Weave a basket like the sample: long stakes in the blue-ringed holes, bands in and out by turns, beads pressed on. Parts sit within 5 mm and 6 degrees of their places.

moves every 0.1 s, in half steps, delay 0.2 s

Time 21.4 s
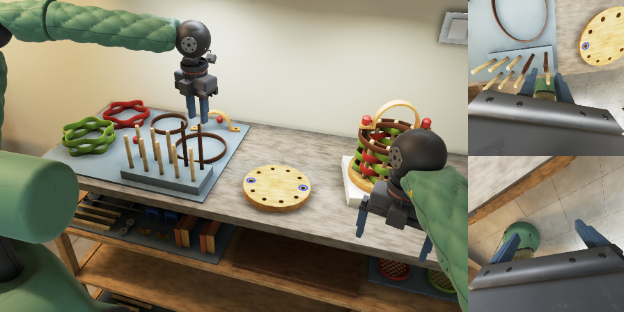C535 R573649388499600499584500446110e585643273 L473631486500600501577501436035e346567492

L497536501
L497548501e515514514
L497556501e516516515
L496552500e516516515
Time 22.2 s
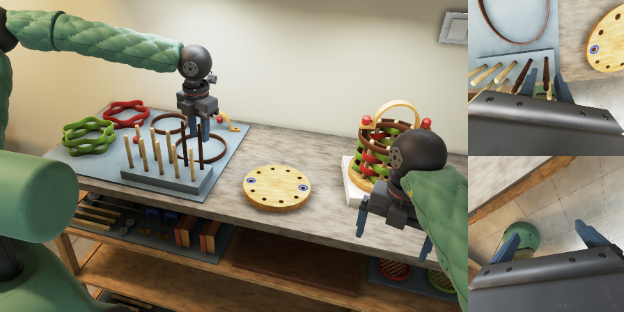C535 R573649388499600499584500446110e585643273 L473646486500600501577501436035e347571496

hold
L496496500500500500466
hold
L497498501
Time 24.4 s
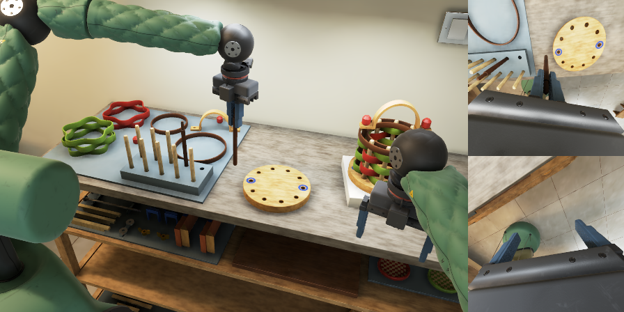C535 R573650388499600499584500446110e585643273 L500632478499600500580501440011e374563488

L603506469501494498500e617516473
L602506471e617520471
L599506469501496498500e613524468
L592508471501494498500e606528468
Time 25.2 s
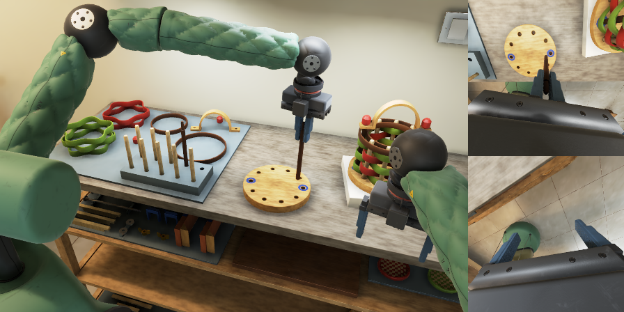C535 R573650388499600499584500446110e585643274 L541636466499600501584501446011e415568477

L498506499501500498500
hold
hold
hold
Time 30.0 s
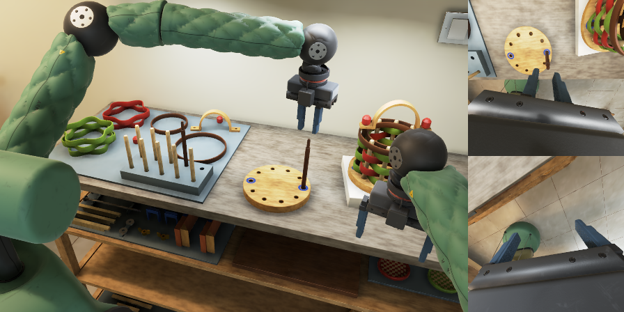C535 R573649388499600499584500446110e585643274 L542626466501600502585500447028e414564473

L392500530500492500500e416492534
L384504532497492501500e407494533
L388504530497492501500e409498530
L387502532499492502500e408500529
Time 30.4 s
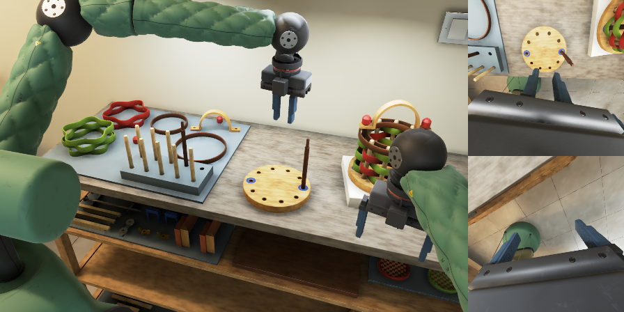C535 R573649388499600499584500446110e585643274 L525623471501600502587500451028e397560479

L386504533499492502500e407504526
L388504533499492502500e408506521
L384504532500492500500e404510519
L387502532500492500500e405512517
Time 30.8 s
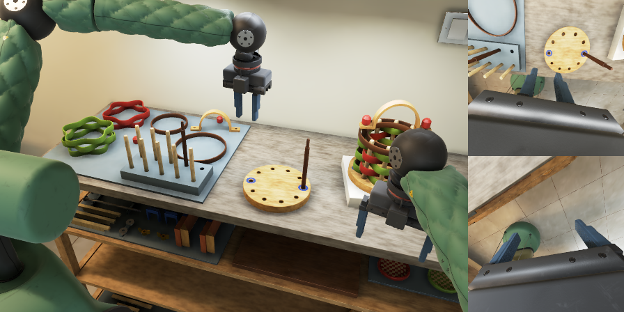C535 R573649388499600499584500446110e585643273 L502625478501600501590500456034e375559484

L386502533499490502500e405516515
L390504531499492502500e409518512
L393506529499492502500e411522509
L415512524499494502500e432522509
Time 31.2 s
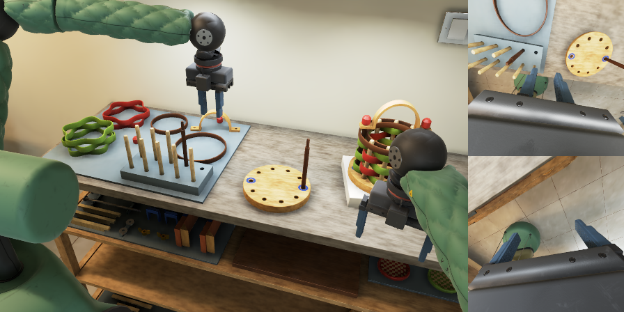C535 R573649388499600499584500446110e585643273 L479626485501600501592500462034e352561487

L443516515e459518509
L474516507500498500500
L490512501
L498508499
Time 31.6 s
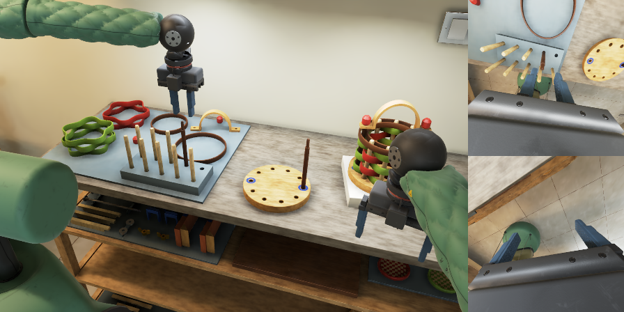C535 R573649388499600499584500446110e585643273 L462629490500600500594500465034e335564488

hold
hold
L496496500
L496498500
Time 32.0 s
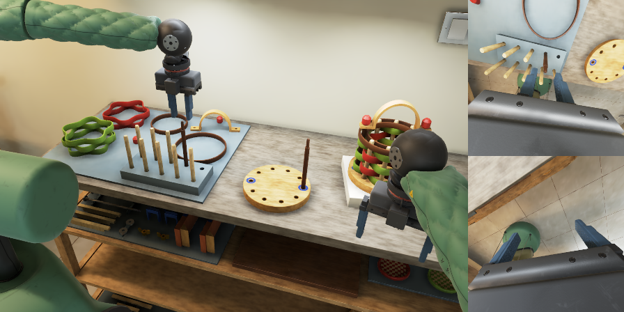C535 R573650388499600499584500446110e585643273 L461631490500600500594500466034e334565489

L497506501
L498516499
L497532501
L496548500e515512514
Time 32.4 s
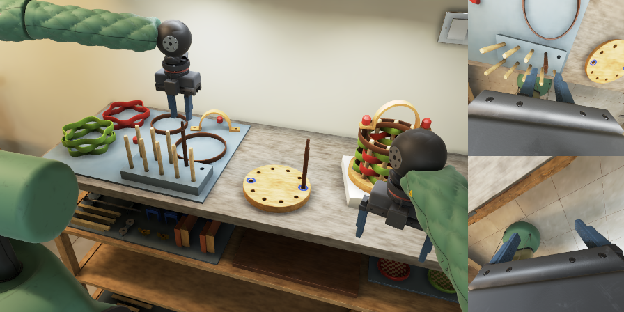C535 R573649388499600499584500446110e585643273 L461632490500600500594500466034e334566489

L496556500
L497552498
L498540499500500500500
L498526499
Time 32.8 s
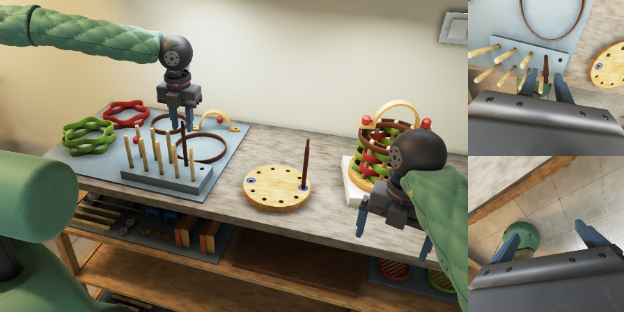C535 R573649388499600499584500446110e585643273 L461642490500600500594500466034e335568491

hold
L496502500
hold
L497498501500500500466
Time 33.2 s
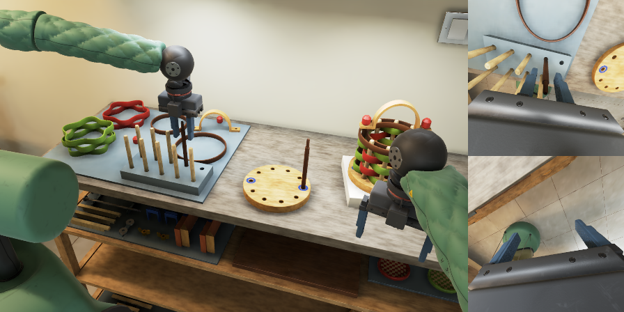C535 R573650388499600499584500446110e585643273 L461647490500600500594500466034e336570493

hold
L498498499
hold
hold
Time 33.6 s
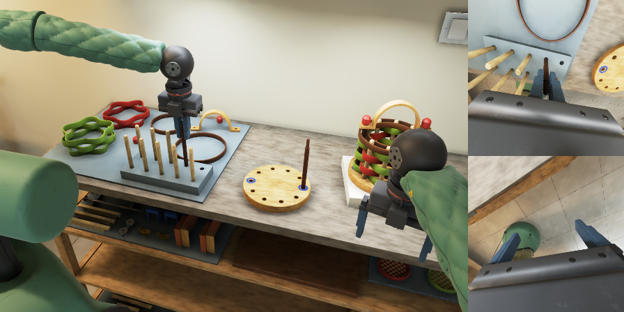C535 R573650388499600499584500446110e585643273 L461647490500600500594500466011e336570493

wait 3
L498482499
L498464499e507490493
L498440499e504482486
L499426497e508480484
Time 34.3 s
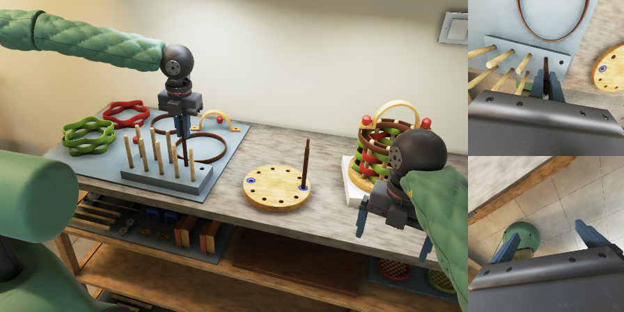C535 R573650388499600499584500446110e585643273 L461645490500600500594500466011e336570493

L512432493e519482489
L527452491e538484493
L554476483500502500500e566484497
L576492475e588484500
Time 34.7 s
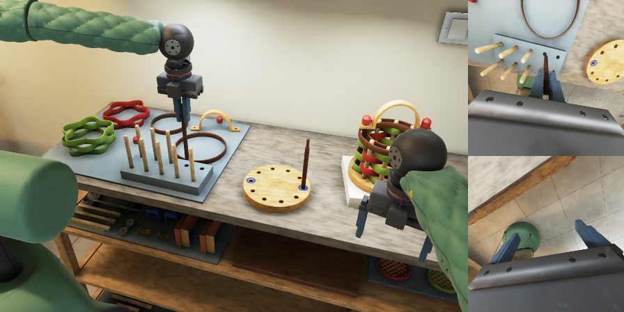C535 R573649388499600499584500446110e585643273 L463632489500600500594500466011e336566489

L589506469500502500500e604488501
L595510466500504500500e610492499
L601512465e616496497
L600510467501502498500e613500494
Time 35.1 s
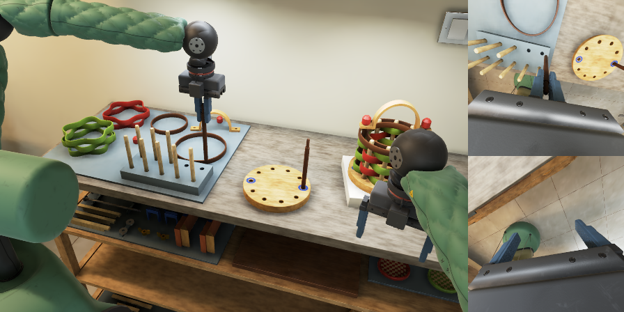C535 R573650388499600499584500446110e585643273 L479632484499600500594501465011e351562488

L595510466501502498500e610504492
L589512469e605508492
L568516475499502497500e584512495
L543520485
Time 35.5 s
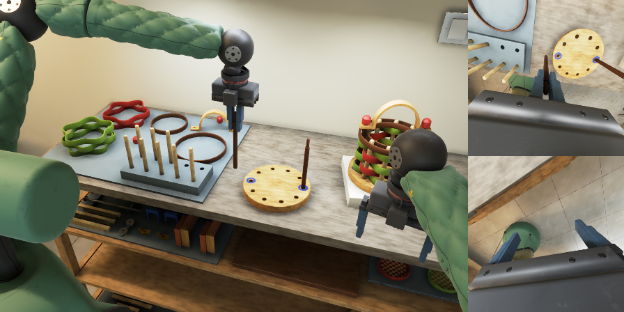C535 R573650388499600499584500446110e585643273 L500634477499600501593501463011e372560486

L516518494
L501512498
L496504500
hold
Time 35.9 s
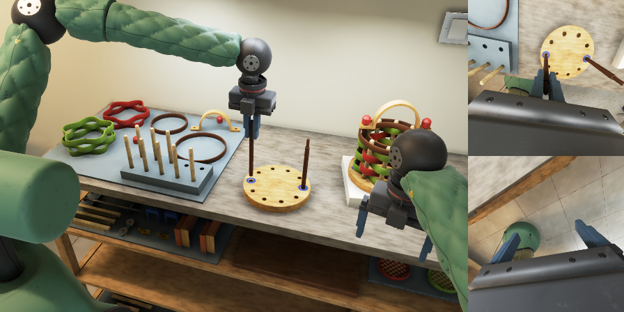C535 R573649388499600499584500446110e585643274 L508639475500600500593500462011e383562485

L498498499
hold
hold
L497500498
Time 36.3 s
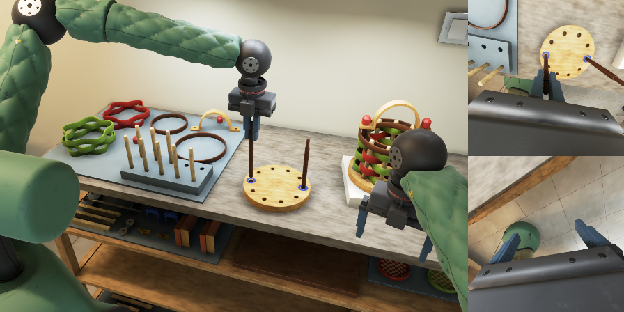C535 R573649388499600499584500446110e585643273 L508639475500600500593500462011e383562485

L497506498
L497508498
L497508501
L497508501
L496508500
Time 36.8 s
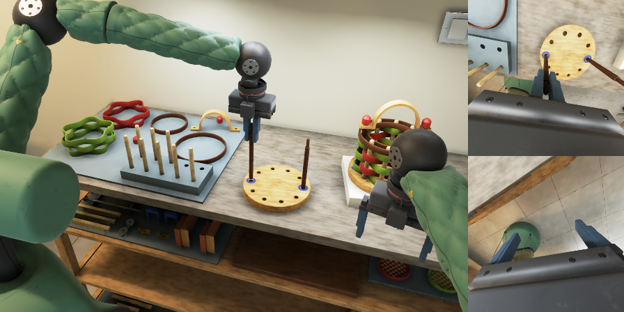C535 R573649388499600499584500446110e585643273 L508641474500600500593500462011e383563486

L497508498
L497508498
L498510499
L498510499e518506502
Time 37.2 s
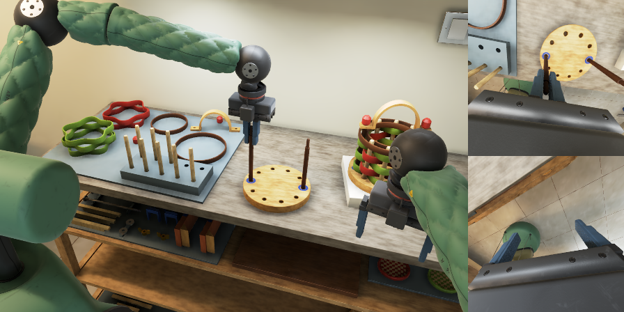C535 R573650388499600499584500446110e585643273 L508643475500600500593500462011e383563486

L498508499
L497506498
L496508500
L496510500
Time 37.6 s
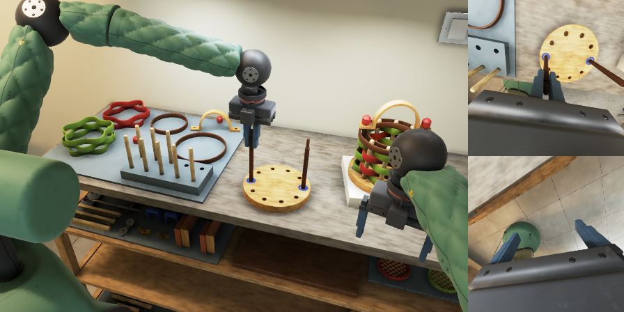C535 R573649388499600499584500446110e585643273 L508645475500600500593500462011e384563486

L497506501
L498502499500500500517
L498500499
hold
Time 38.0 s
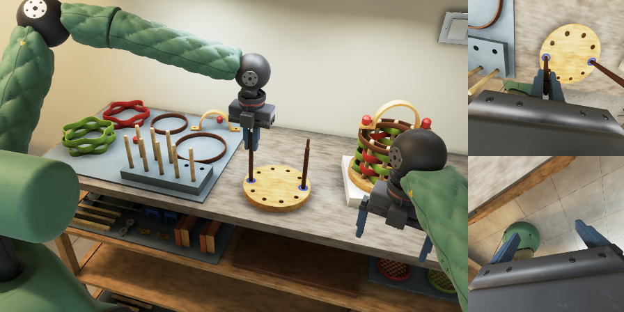C535 R573650388499600499584500446110e585643273 L508647475500600500593500462011e384564487

hold
hold
hold
hold
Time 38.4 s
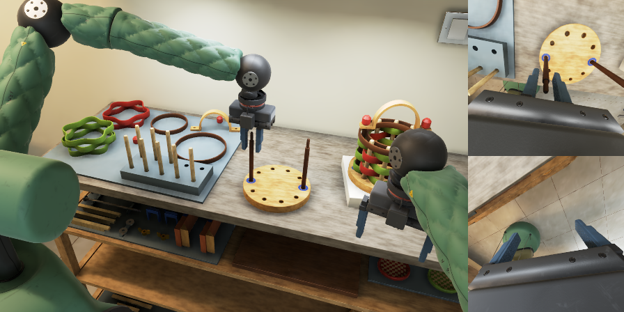C535 R573650388499600499584500446110e585643273 L508648474500600500593500462028e385564487

L497482501
L497462501
L496434500e504488486
L497412498e501480479
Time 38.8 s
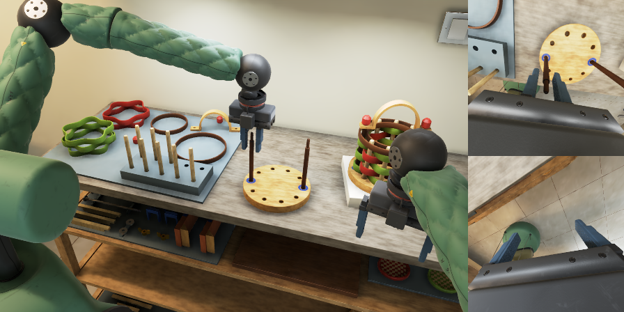C535 R573650388499600499584500446110e585643273 L508647475500600500593500462028e384564487

L492406497500502500500e499480480
L486422496e496486488
L469450499500506500500e484494499
L452478497500510500506e468502508
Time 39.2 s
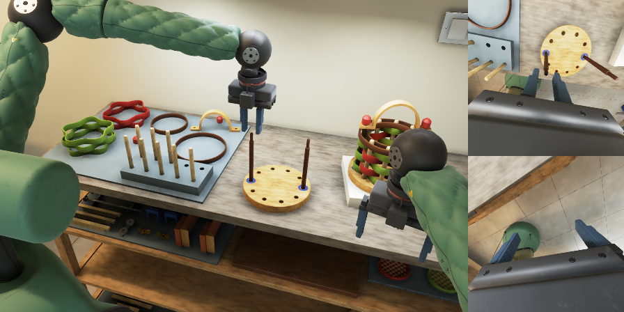C535 R573649388499600499584500446110e585643273 L508632474500600500592500462028e382560483

L426506497500516500500e446510520
L407524492500520500500e430518527
L396534492500522500500e419522529
L397536490500522500500e421526527
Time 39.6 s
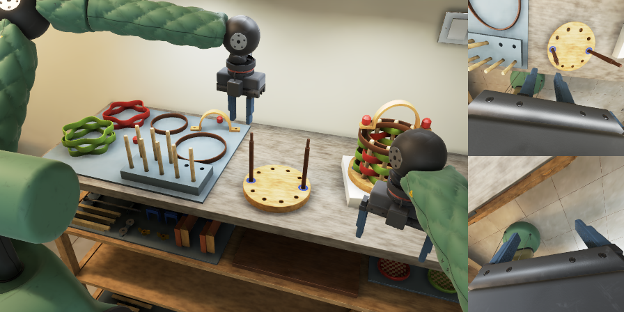C535 R573650388499600499584500446110e585643274 L499626474500600500590500456034e372559484

L398536492500522500500e419528526
L404534493499520502500e427530524
L427534496499514502500e448526521
L452532497500510500500e473522516
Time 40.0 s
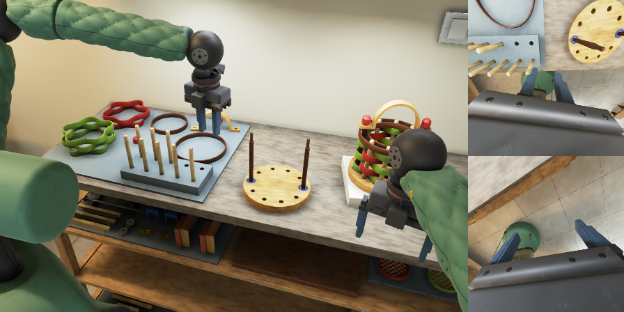C535 R573649388499600499584500446110e585643273 L478634472501600501581500442034e353563489

L481522497
L492514497
hold
hold
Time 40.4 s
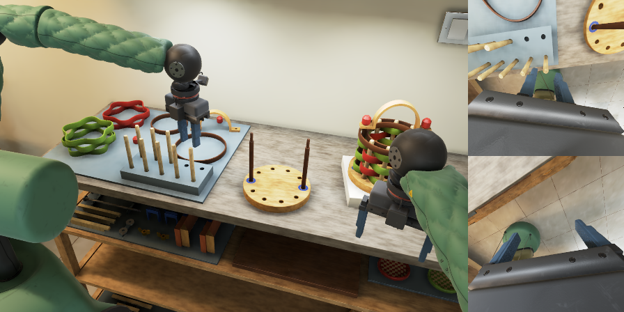C535 R573650388499600499584500446110e585643273 L468641472500600500577500436034e344567492

hold
hold
L498506499
L498518499
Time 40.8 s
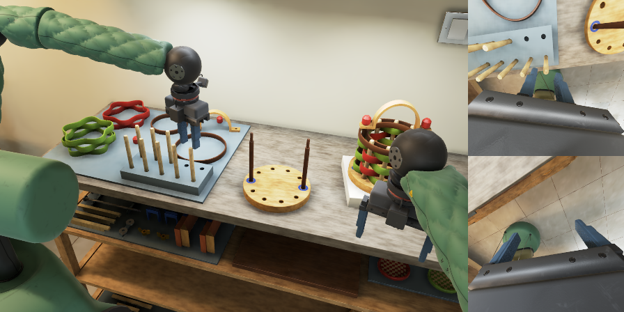C535 R573649388499600499584500446110e585643273 L467641472500600500577500436034e344567492

L497536501
L497544501
L497540501e520514513
L497526501e517506506
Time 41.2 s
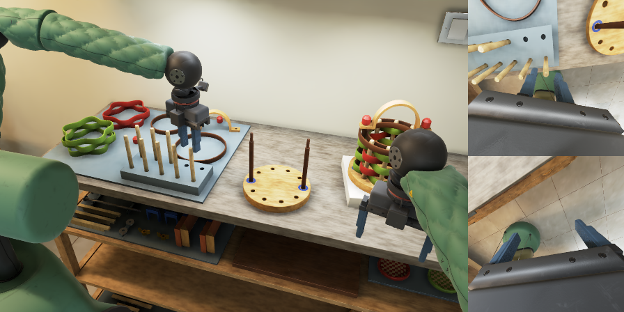C535 R573650388499600499584500446110e585643273 L467645472500600501577500436034e344569493

L497510498500500500500
L498502499
L498498499
L497498501500500500466
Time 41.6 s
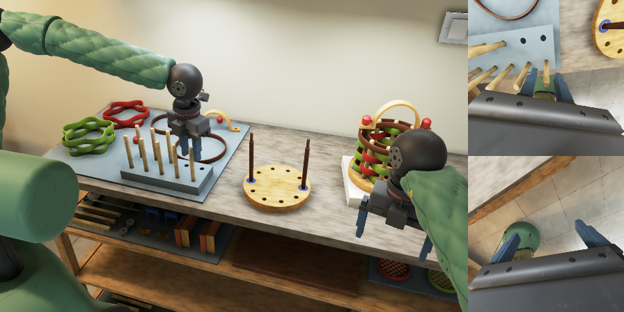C535 R573650388499600499584500446110e585643273 L467652472500600500577500436034e346570495

hold
hold
hold
hold
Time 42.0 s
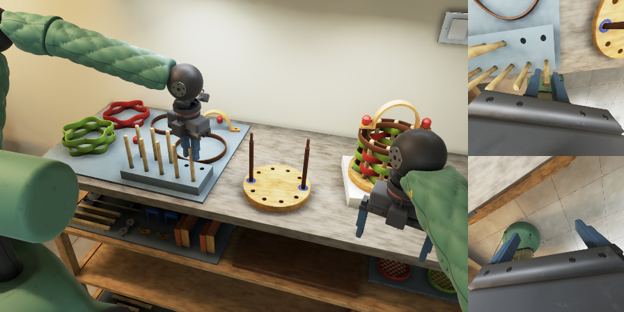C535 R573649388499600499584500446110e585643273 L467652472500600500577500436013e346570495

hold
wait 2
L498482499
L498464499
L498440499
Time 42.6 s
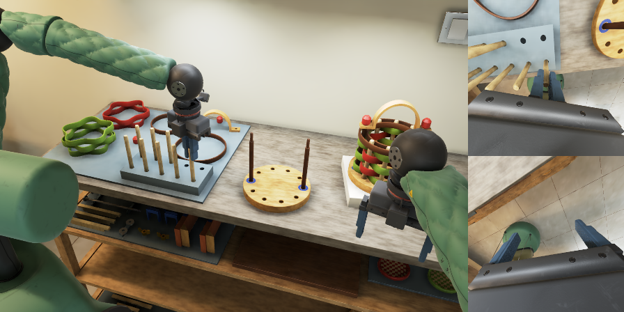C535 R573650388499600499584500446110e585643273 L467652472500600500577500436011e346570495

L498422499e499482483
L505422503e506480483
L516436508e521484490
L539462521500498500500e546492499
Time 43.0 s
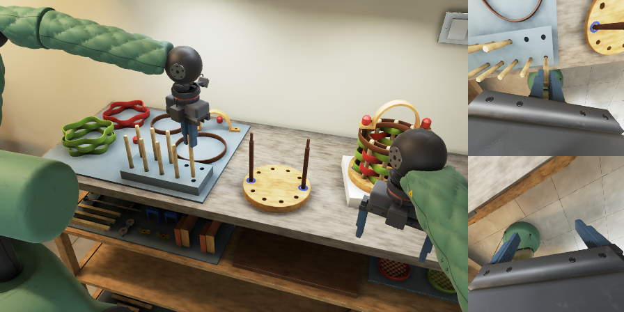C535 R573650388499600499584500446110e585643273 L468639472500600500577500436011e344568492

L561486530500496500500e569498504
L579502539500496500500e587506509
L589508543500496500500e596508510
L593512544501494498500e602514511
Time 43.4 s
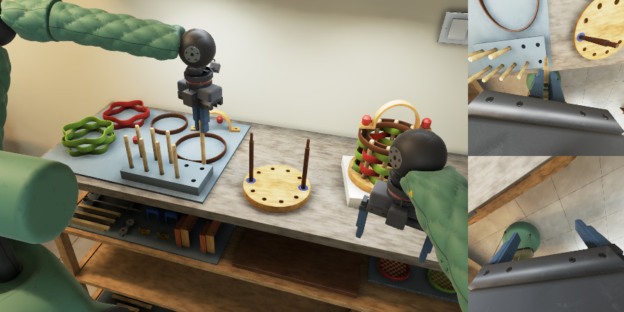C535 R573650388499600499584500446110e585643273 L478633477500600500578500437011e351565491

L596510543501494498500e606518509
L598510532501494498500e608518503
L601510517e612518496
L602512497501496498500e615518488
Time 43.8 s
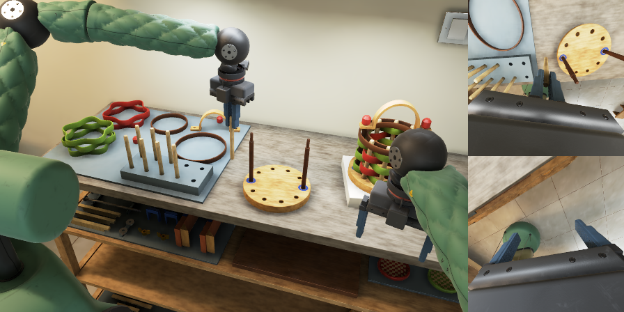C535 R573650388499600499584500446110e585643273 L498635486499600500580500440011e369567492

L603512481501494498500e616518482
L603510469501494498500e618520476
L600510467501496498500e616522472
L597512468501496498500e612526470
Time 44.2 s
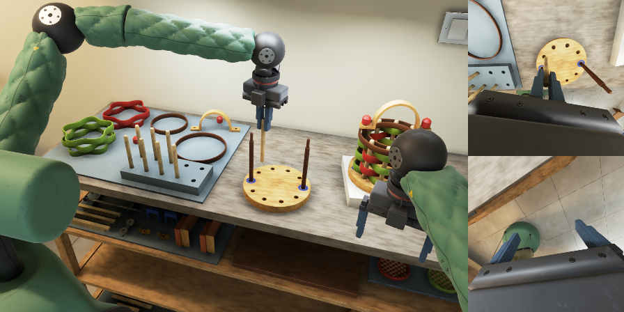C535 R573650388499600499584500446110e585643273 L520638485499600500582500443011e391569489

L591510470501496498500e608528470
L567516477501496498500e582528479
L542520487e560528489
L516518494
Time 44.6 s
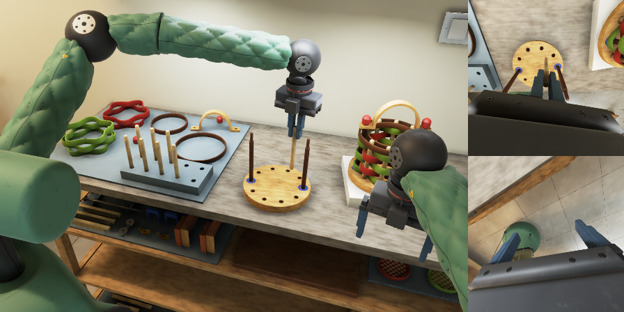C535 R573650388499600499584500446110e585643274 L539641478499600500584501446011e411572483

L501512498
hold
hold
hold
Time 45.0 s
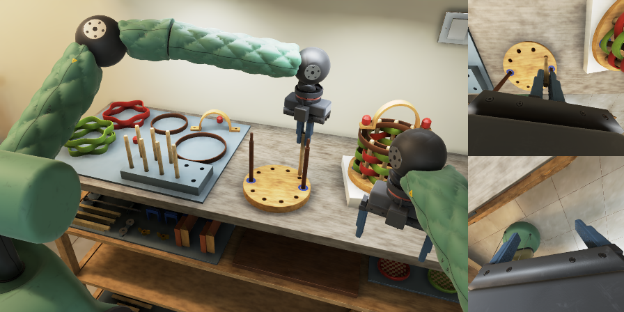C535 R573649388499600499584500446110e585643274 L543645477500600500584500446011e417575482

L498500499
L498504499
L498508499
L497508501
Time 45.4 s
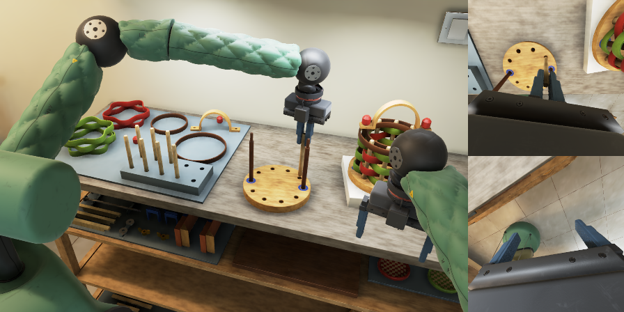C535 R573650388499600499584500446110e585643273 L543646477500600500584500446011e417575482

L497508501
L497506501
L497508498
L497508498
